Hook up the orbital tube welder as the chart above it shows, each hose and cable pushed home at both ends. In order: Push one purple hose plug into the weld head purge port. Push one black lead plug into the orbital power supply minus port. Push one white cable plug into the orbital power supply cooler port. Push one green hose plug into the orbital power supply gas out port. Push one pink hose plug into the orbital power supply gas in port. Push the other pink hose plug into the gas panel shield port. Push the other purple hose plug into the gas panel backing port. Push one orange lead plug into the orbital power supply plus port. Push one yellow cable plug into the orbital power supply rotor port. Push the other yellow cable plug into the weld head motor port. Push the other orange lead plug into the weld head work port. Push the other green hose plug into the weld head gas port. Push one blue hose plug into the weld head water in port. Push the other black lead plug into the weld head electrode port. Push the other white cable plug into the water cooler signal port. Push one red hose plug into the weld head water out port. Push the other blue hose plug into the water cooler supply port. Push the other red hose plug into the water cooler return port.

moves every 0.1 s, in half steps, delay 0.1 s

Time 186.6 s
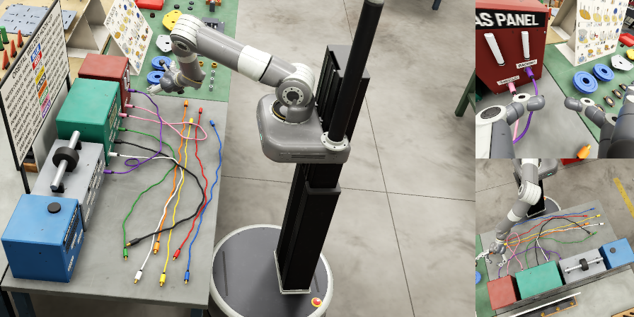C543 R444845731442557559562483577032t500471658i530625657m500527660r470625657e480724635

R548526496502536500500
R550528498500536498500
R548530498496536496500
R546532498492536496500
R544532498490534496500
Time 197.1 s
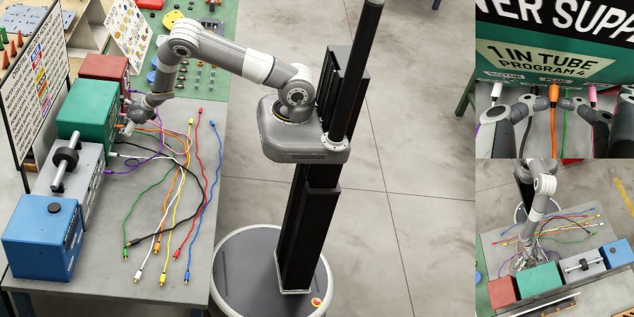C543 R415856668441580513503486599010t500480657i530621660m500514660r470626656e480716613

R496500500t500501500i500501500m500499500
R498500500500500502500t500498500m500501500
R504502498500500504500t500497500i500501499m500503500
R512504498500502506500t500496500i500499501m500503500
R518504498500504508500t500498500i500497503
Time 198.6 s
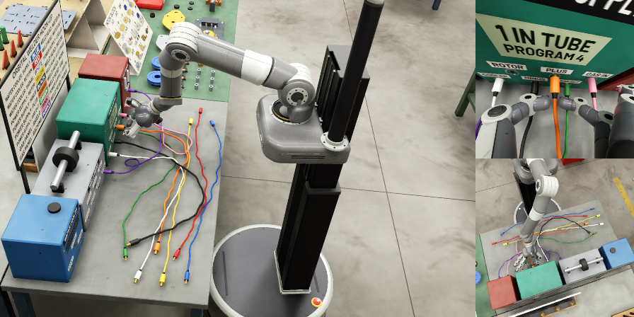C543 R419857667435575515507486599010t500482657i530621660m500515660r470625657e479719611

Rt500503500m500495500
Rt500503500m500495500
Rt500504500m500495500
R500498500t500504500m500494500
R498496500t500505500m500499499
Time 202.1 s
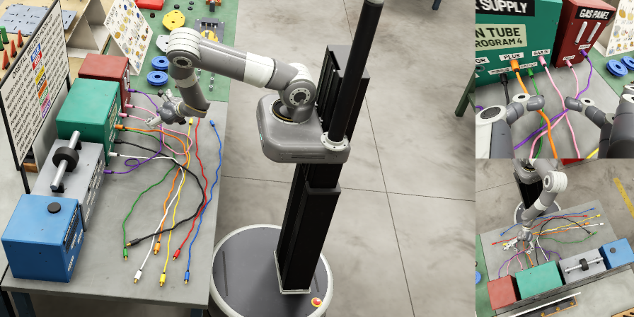C543 R447846678438559551553484583032t500471658i530623658m500527660r470625657e480716599

R550524524506536504500
R548524524504536502500
R548524526502538500500
R548526524498538498500
R546528524494536496500
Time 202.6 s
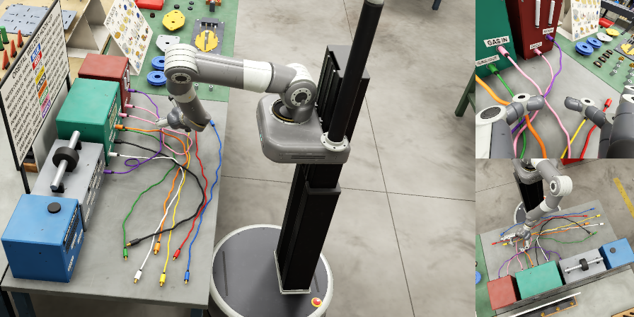C543 R461853686457556571578483560032t500471658i530623658m500527660r470625657e478726592

R544528524492534496500
R542526526490534494500
R540524524486534494500
R538524522484534496500
R536524522484532496500
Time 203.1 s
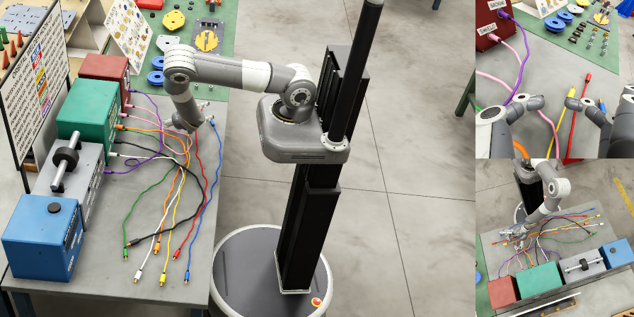C543 R474860692484564575593484533032t500471658i530623658m500527660r470625657e477728595

R532524522482530496500
R526520516484528498500
R520518512488524500500
R512514506492516500500
R508512504496510500500
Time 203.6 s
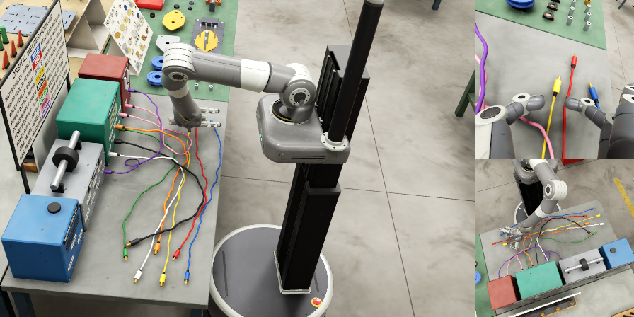C543 R482866697503574567598486510032t500471658i530623658m500527660r470625657e476730600

hold
hold
hold
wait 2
R502500502
hold
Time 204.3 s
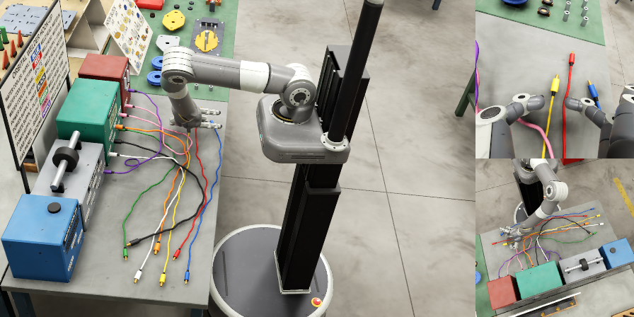C543 R482867697505575566599486508032t500471658i530623658m500527660r470625657e476732599

hold
hold
R502504508500502500500t500505500m500495500
R502510518
R502514522498502498500m500495500
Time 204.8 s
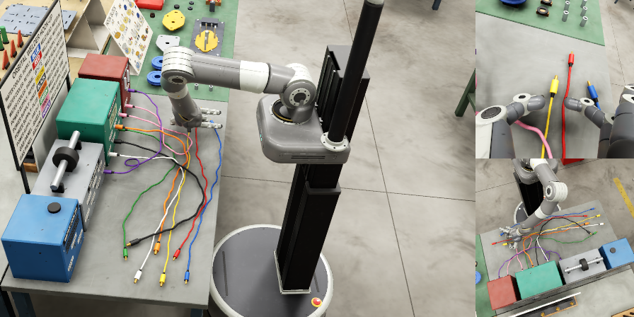C543 R483868698506575566599486507028t500473658i530623658m500525660r470625657e475732600

R500518522498502500500t500503500m500495500
R500522520500504500500t500503500m500495500
R500524516t500503500m500495500
R500518508t500503500m500495500
R500512504t500504500m500495500
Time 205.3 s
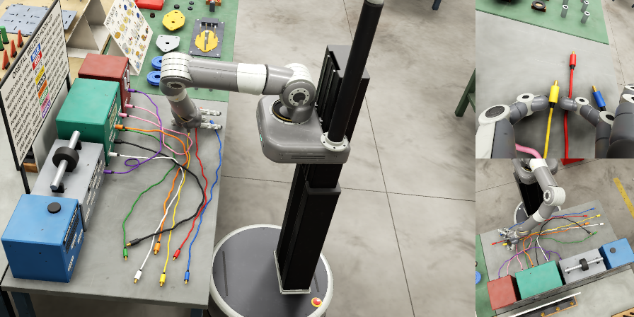C543 R483874704508575566599485504016t500478658i530623658m500517660r470625657e474739603

R502508500m500495500
Rt500503501m500495500
Rt500501499i500501499m500495497
Rt500507496i500498502m500486491r500497503
Rt500513492i500494505m500477484r500493506
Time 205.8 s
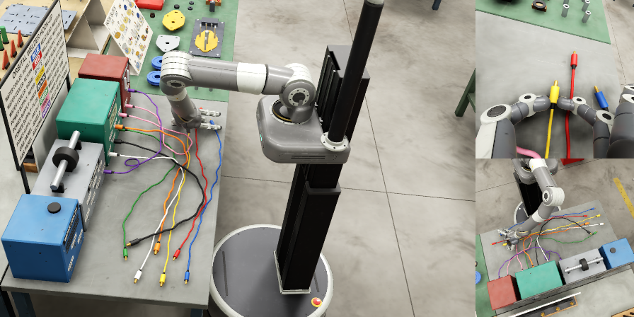C543 R483874704507575566599486504009t500480657i530623659m500513660r470625657e474740604

Rt500515492i500492507m500475483r500491508
Rt500516492i500491507m500473482r500492506
Ri500493505r500491507
Rt500517491i500495504r500491507
Ri500495503m500472481r500492506
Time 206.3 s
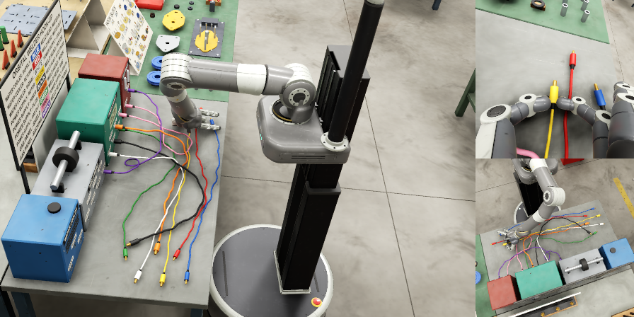C543 R483874704509575566599485504008t500481657i530611668m500513661r470616664e474741603

hold
hold
hold
Rt500517491i500507496m500471480r500510491
Ri500507496r500513489
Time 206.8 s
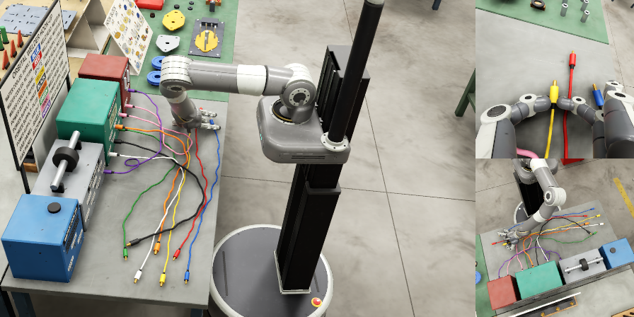C543 R483874704509575566599484504008t500482657i530602674m500513661r470615665e474742602

Rr500514487
Ri500506496r500503498
Ri500507495r500496504
Ri500507494
Ri500507494
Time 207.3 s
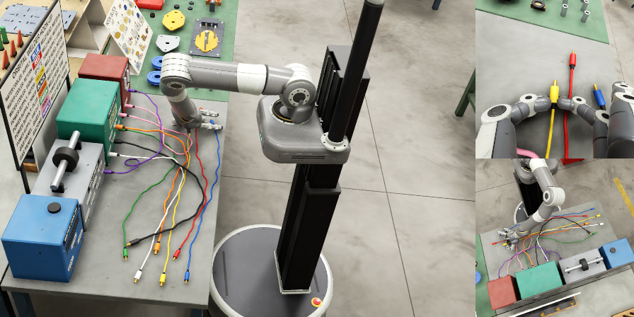C543 R483874704508575566599486504008t500482657i530612668m500513661r470624657e474740603

hold
hold
R498490500
R496470498500498500500
R492438494502492500500
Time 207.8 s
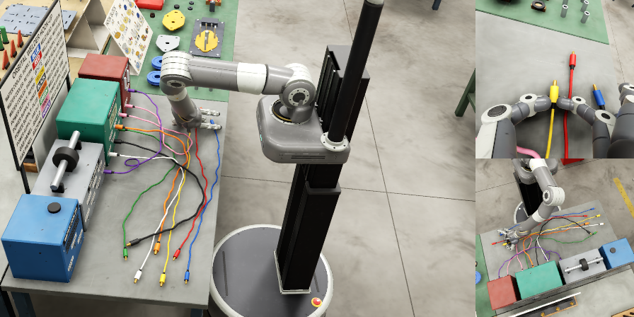C543 R483873704508575566599486505008t500482657i530617663m500513662r470622660e474739604

R486416488504486500500
R480412480510478500500e520418478
R476420472516470500500
R472432464518468500500
R472442462516468502500
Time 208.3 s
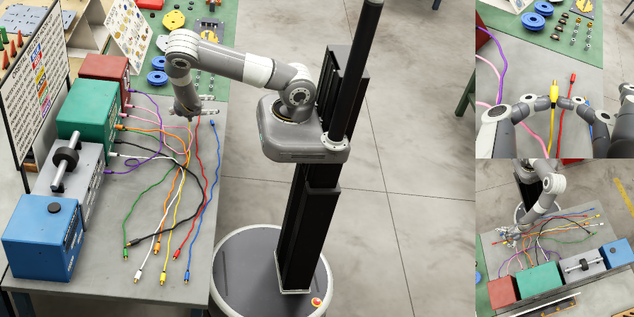C543 R477851699494569572596485523008t500482658i530617663m500513662r470622660e479718601

R470450460516466504500
R468458456514466504500
R468464452512464504500
R466470450510464504500
R466476450506464504500
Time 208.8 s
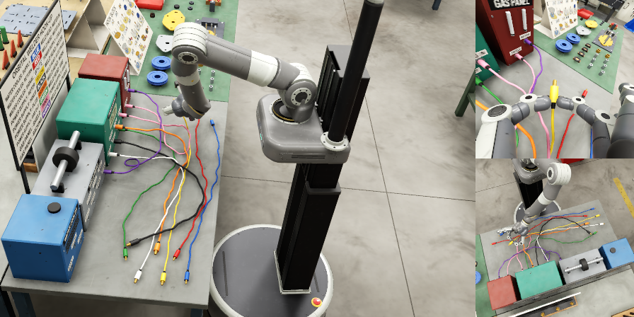C543 R468838686467559574584482551008t500482658i530617663m500513662r470622660e484709593

R464482448502464502500
R464488448500464500500
R464492448498462498500
R462498448494462498500
R462504450492464494500
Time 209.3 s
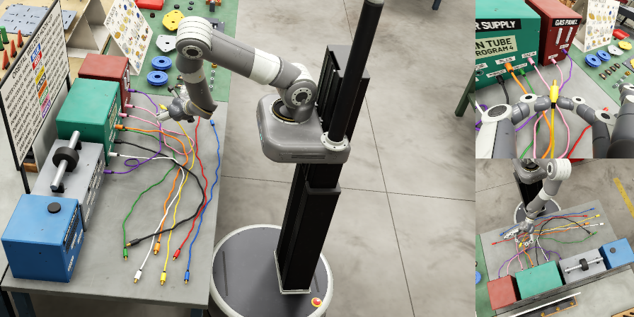C543 R457834671444559558561482577008t500482658i530617663m500513662r470622660e487703592

R460508452492464490500e508482518
R460512454492466488500
R458518458490466486500
R456522460490466486500
R452528464492468484500
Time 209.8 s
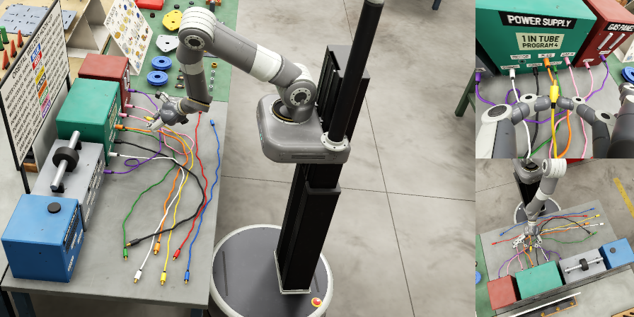C543 R446838658435568533531484594008t500482658i530617663m500513662r470622660e489699598

R446536464492468484500
R440544466494472486500e486522520
R432552474496480490500e478540508
R430552480498488496500e474548504
R436544488
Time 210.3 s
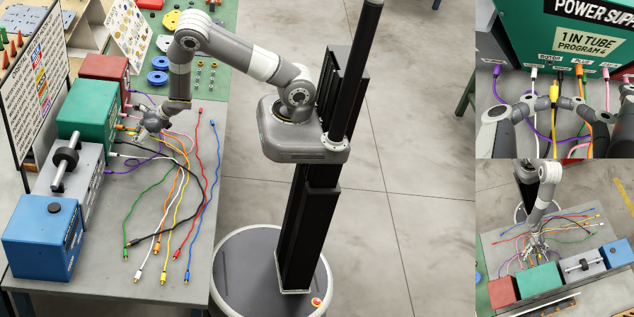C543 R429850648438577514505486599008t500482658i530617663m500513662r470622660e485704603

R454530496500500500500
R472516500
R488506502
hold
hold
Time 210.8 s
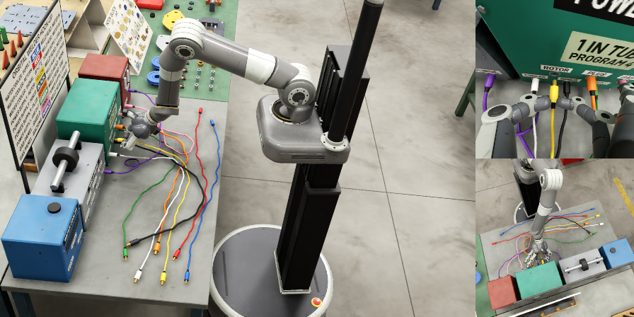C543 R420856647438577513504486599008t500482658i530617663m500513662r470622660e481712604

hold
R492498500
R484496498
R484498500500500498500
R486498500
R488498500
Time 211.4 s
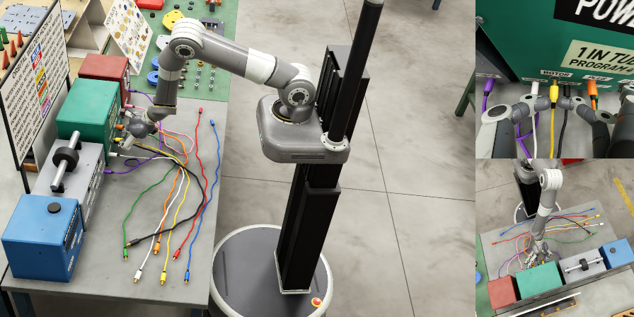C543 R417856647438577513504486599008t500482658i530617663m500513662r470622660e481712605

R488498500
R488500500
R486500500
R484500500
R486500500
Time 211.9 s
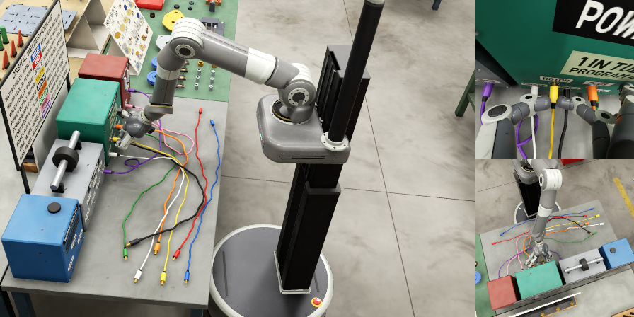C543 R414856647438578513504486599008t500482658i530617663m500513662r470622660e481712605

R486498500
Ri500511491r500502498e498504494
Ri500513488
Ri500513488
Ri500504496
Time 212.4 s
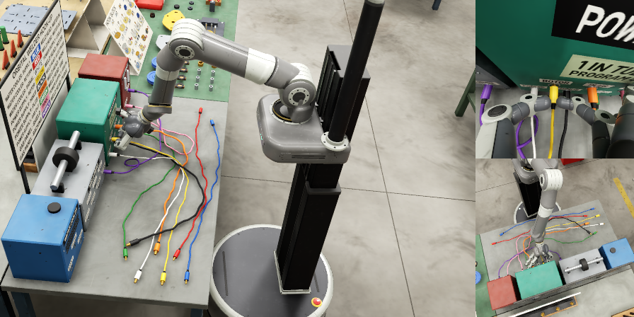C543 R414856647439578514505486599007t500482658i530627655m500512661r470622660e481712604

R490500500t500510495i500501499m500483490r500502499
R492500500t500501499i500498502m500498499r500501499
R496500500t500499500m500501500
R500500500t500497500m500503500
R508504500500500502500t500496500m500504500r500499501
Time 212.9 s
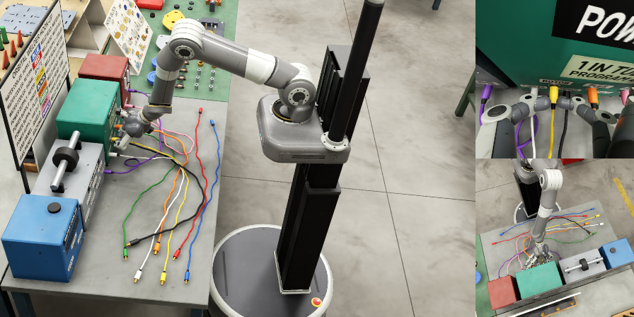C543 R414856647438578513504486599008t500481658i530628654m500513662r470622659e481712605

R516506498500502504500t500496500
R520504498502504506500t500499500i500499501m500504499r500501500
R518504500t500501500i500498502r500502498
R512502500500502504500t500502500m500501499r500502498
Ri500498502r500502498
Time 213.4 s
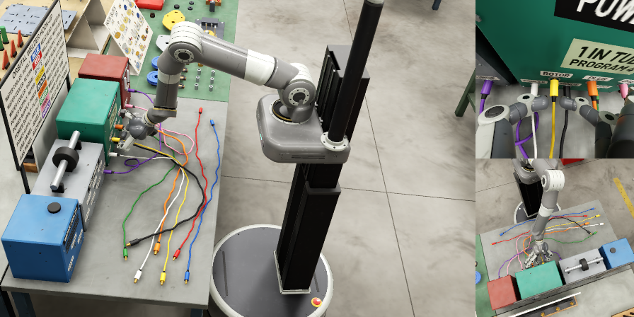C543 R417857647436575515506486599017t500478658i530627655m500518661r470622659e480714602

Rr500504496
R500500498
Rr500505496
hold
Rr500503497
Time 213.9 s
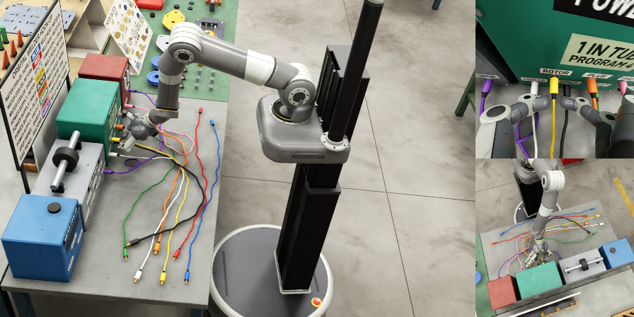C543 R418857647435575515507486599015t500480658i530625657m500518661r470622660e480714602

hold
R498500498
hold
hold
hold
Rt500505500m500494499
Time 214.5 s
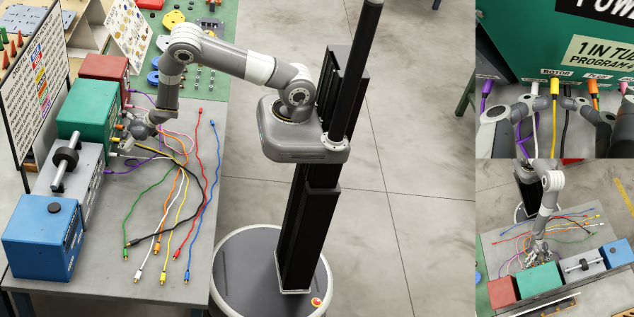C543 R418857647435575515507486599015t500480658i530625657m500518661r470625657e480714602

R500502500
Rm500495500
Rt500504500m500495500
Rm500495500
Rt500503500m500495500
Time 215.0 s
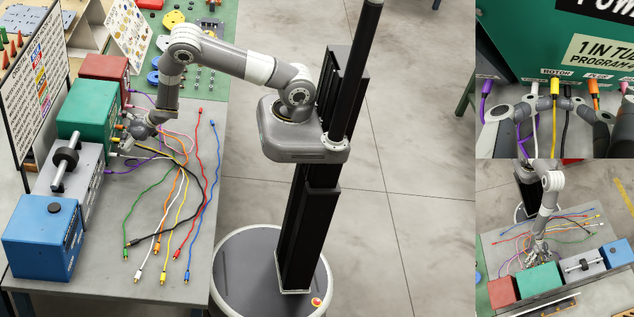C543 R418857647435575515507486599003t500485658i530625657m500511660r470625657e480714602

R502498500t500504500m500498500
R500496500t500500499
R496496500t500503498i500498501m500494497r500497502
R490494500i500497503m500493496r500495504
R486494500i500496503r500494505
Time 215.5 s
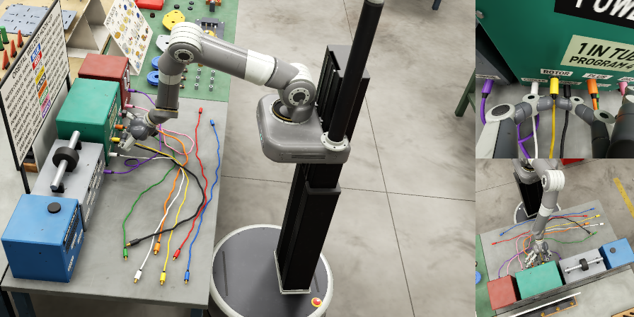C543 R418857647436575515507486599001t500486658i530623658m500510661r470623658e480714602

R482496500t500504498i500493505m500493496
R478498500i500495504m500492496r500496504
R472498500t500505498i500495504r500495504
R470498500t500505498i500496503m500490496
R474498500t500506498m500490495r500498501
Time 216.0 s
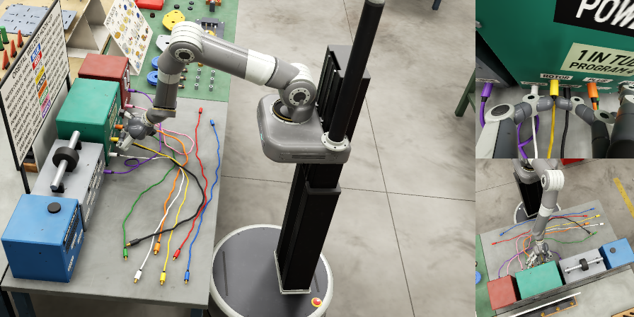C543 R416856647436575515507486599001t500486657i530616664m500510660r470616664e481714603

R472496500t500506497i500497502m500489494r500498501
Rm500488494r500498501e500502494
hold
Rt500508497i500498502m500487493r500498502
hold
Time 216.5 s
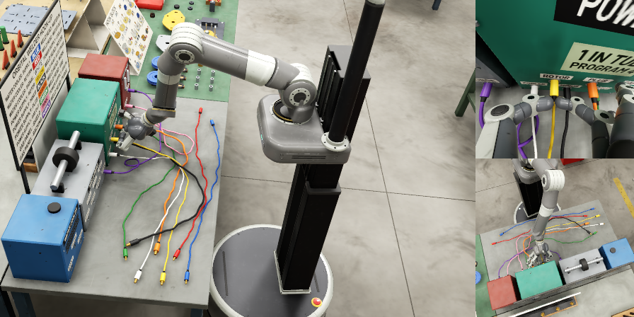C543 R416856647436575515507486599001t500486657i530613666m500510660r470612666e480714602

R476494498t500502499i500502499m500493496r500502499
R478494498t500493501i500508494m500506499r500508494
R482490498t500486503i500511491m500515500r500512490
R490480498t500484504i500510491m500517501r500511491
R506456494t500486503m500514501
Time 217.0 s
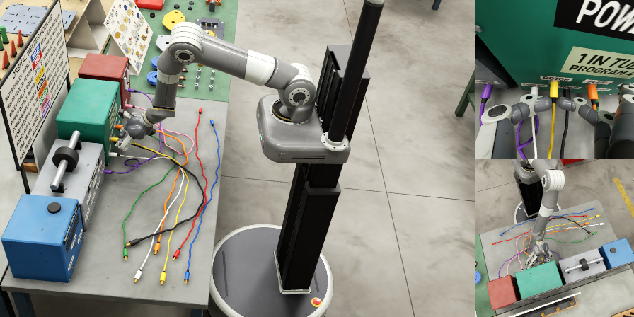C543 R414855647435574515507486599016t500479657i530620661m500519659r470620661e481714602

R532440486t500494500m500505500
R546444458t500499499m500501500e534442462
R554464430500498500500e532458438
R552486412500496502500e524478430
R546502404502492506500e518498428
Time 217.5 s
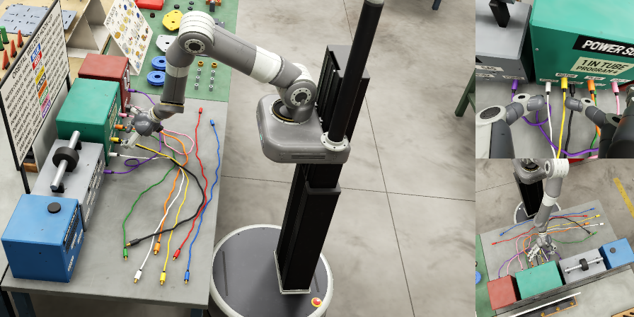C543 R424843635435574514506486599032t500471658i530624657m500527660r470625656e488700595

R542512402502490508500e514512426
R538518400502490506500e514518426
R534520398502490506500e514522426
R534522398500490506500e518524428
R532522400500490504500e522524430
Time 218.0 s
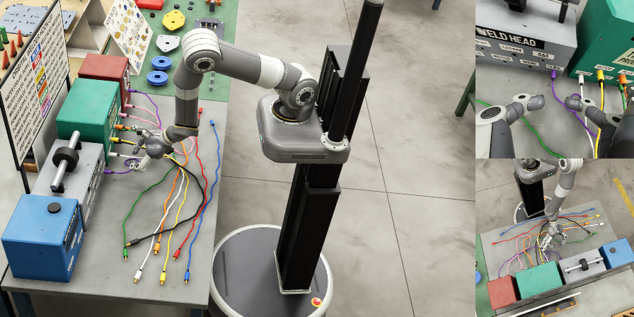C543 R435846608430570509498485599032t500471658i530624657m500527660r470625657e493703575

R530524400500490502500e526524430
R528526398500492502500
R526526398500492500500
R526524400500490500500
R526526400500490498500e538518442
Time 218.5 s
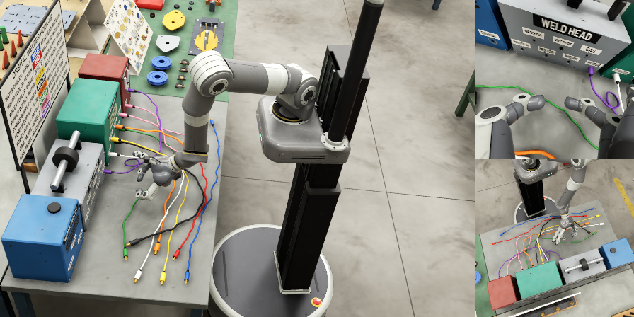C543 R443853579428569503490485598032t500471658i530624657m500527660r470625657e500709556

R524528400500492496500e540518444
R522528398500492496500e540516450
R522528400500492494500e538516456
R522530402500490494500e534518460
R520528412500490494500e530516466
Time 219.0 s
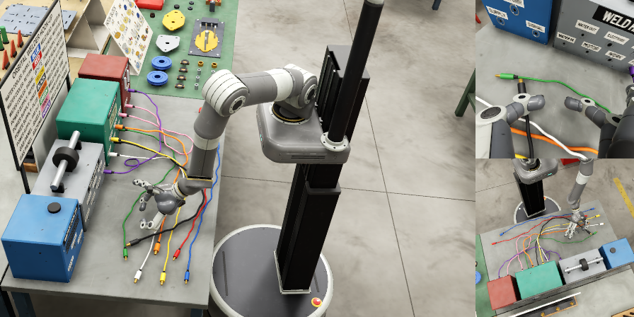C543 R450861551431572497481485597032t500471658i530624657m500527660r470625657e511714541

R516526426500492494500e524516474
R510522450500494494500e514514484
R506516472
R502508488
R502502496498498500500
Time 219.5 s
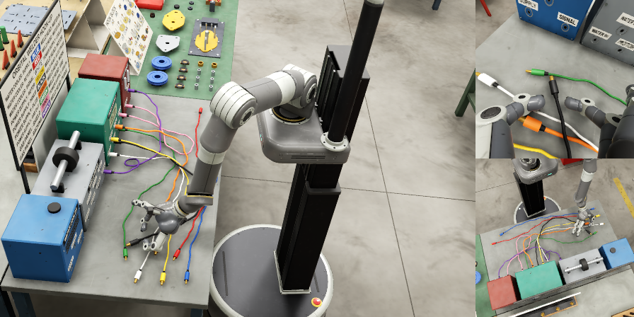C543 R453867536434575494475486596032t500471658i530624657m500527660r470625657e517718534

hold
hold
hold
hold
R488506500500504500500t500506500m500495500
R474516500502508500500
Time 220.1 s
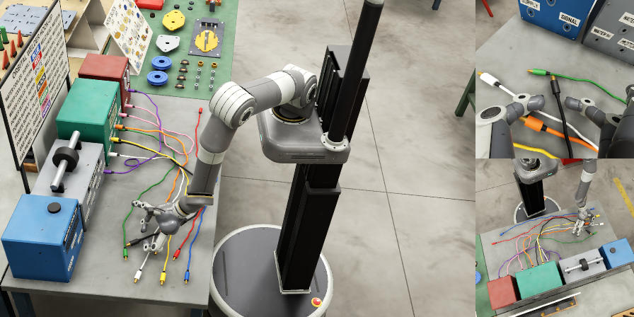C543 R453867536434575493474487596032t500471658i530624657m500527660r470625657e516718535

R472526498502512500500m500495500
R476528498500514500500t500503500m500495500
R486524500t500502500m500495500
R494518502t500503500m500495500
R498510502t500504499m500495500
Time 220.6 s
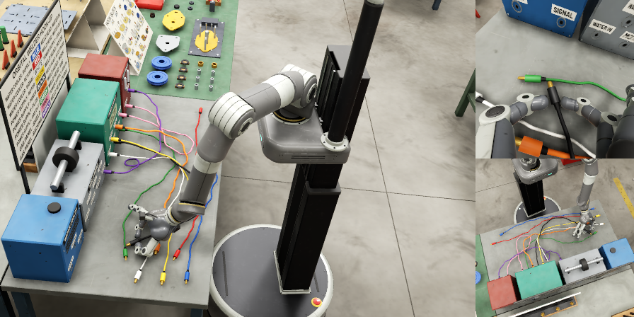C543 R447874536434575499483486598019t500477658i530624657m500519660r470625657e516726532

Rt500498500m500499500
Rt500504498i500498502m500490495r500497502
Rt500510495i500496504m500481488r500494505
Rt500515492i500493506m500475483r500493506
Ri500492506m500478486r500492506
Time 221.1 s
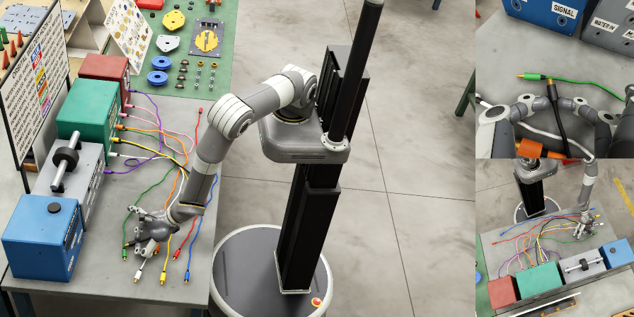C543 R447874535434575499483486598012t500479656i530623658m500514659r470622659e516726532

Rt500517491i500492506m500476485r500492506
Ri500492506r500492506
Rt500518491i500492505r500492506
Ri500492505
Ri500492505m500475484r500492506
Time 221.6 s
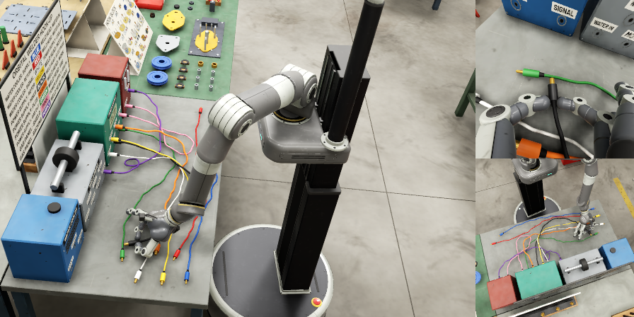C543 R447874536434575500483486598011t500480657i530611667m500514659r470616664e516726532

Ri500492505
Ri500492504r500492505
Ri500491504r500492505
hold
hold
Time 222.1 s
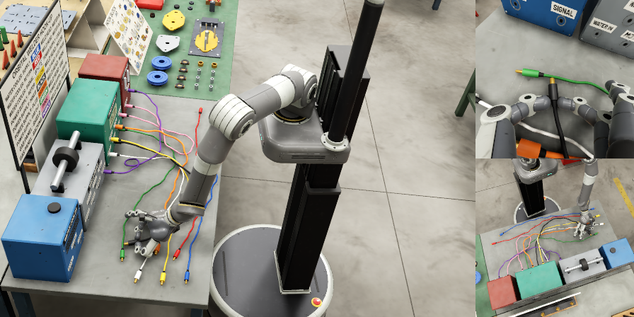C543 R447874536434575500483485597010t500481658i530599674m500514660r470614665e517726532

Ri500506498r500503497
Ri500515492r500514488
Ri500516491r500514488
Rt500516490i500516490r500512489
Ri500515489r500504497
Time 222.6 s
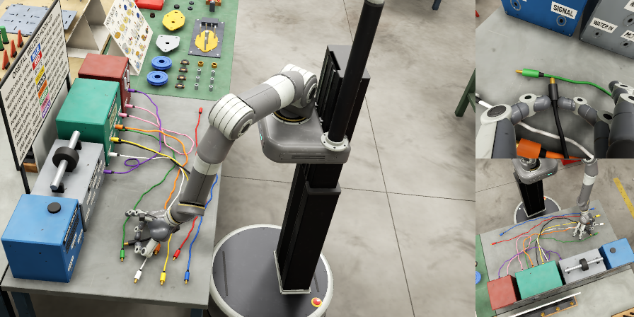C543 R447874536434575500483486598010t500481658i530608669m500515660r470625657e516726532

Ri500513490r500499501
Ri500509492r500497503
Rr500497503
hold
hold
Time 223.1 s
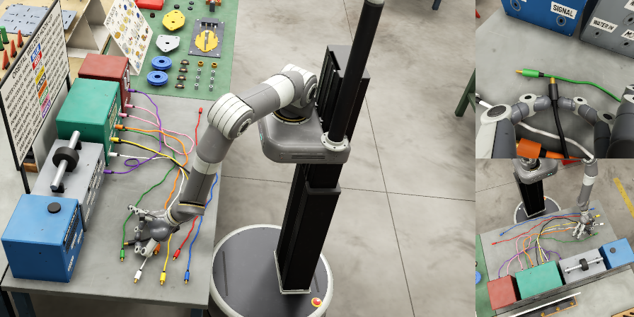C543 R447874536434575499483486598010t500481658i530624658m500515660r470626655e516726532

R500492498
R500478496
R500454486500492500500
R502438476500484500500
R500438468500474500500
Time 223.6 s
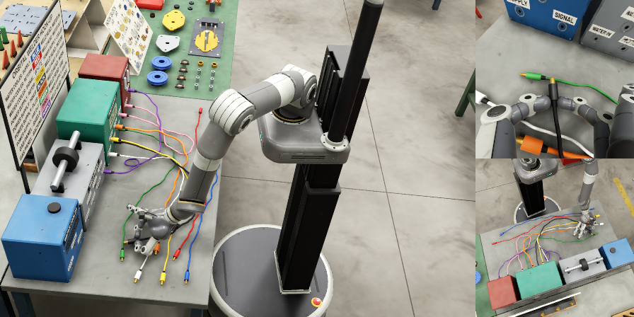C543 R447869534434575498481486597010t500481658i530622659m500514660r470626656e517721533

R502450462500468500500
R502462458500464500500
R500470458500464500500e484470530
R498476458500464500500
R498482456498464500500
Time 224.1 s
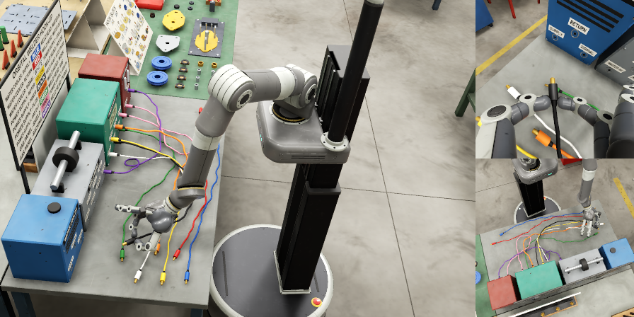C543 R447856523437575479453485587010t500481658i530622659m500514660r470626656e515708541

R498490456498464498500
R496496458500462498500
R494504458500462498500
R494510458498464498500
R494516460498464500500e458524532
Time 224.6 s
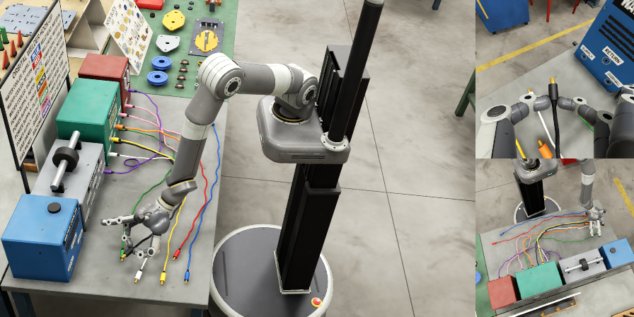C543 R447854510449575459426485566010t500481658i530622659m500514660r470626656e506706550

R492526462498464500500e454536532
R488540462498468498500e452548530
R482552464500474498500
R482558472500484498500
R484556482
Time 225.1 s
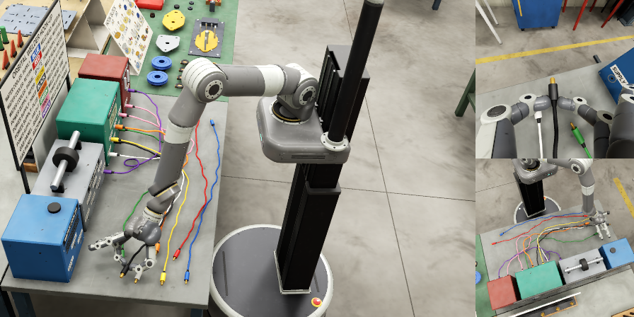C543 R444863499464575445409486540010t500481658i530622659m500514660r470626656e495717557

R488544494
R494526500
R496512500
hold
R500502502
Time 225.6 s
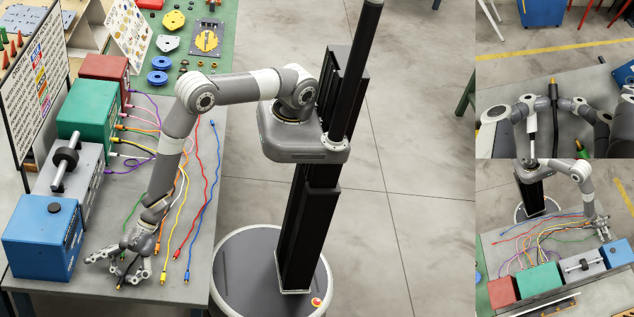C543 R441872497466575444408487538010t500481658i530622659m500514660r470626656e491727558

hold
hold
Rt500510494i500504497m500484491
Rt500502499i500501499m500497499
Rt500499500i500499500m500501500
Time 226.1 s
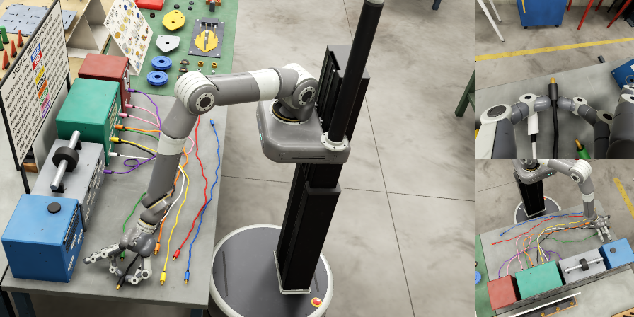C543 R441873497466575444408487538010t500481658i530623659m500514660r470626656e491728558

Rt500497500m500503500
Rt500495500i500497503m500504500
Rt500493500m500507500
Rt500489500i500501499m500510500
Rt500490500i500503498r500499501
